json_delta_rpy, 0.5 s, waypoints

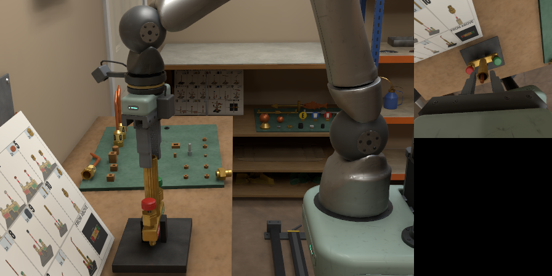R 443 182 188, 0 0 -100, -24 -97 0, 32. Base. Camera 291 1065 549, 5 -94 -35, -100 -5 -2

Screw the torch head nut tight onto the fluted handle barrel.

{"arm": {"position": {"x": -0.2, "y": 0.1, "z": 51.5}}}
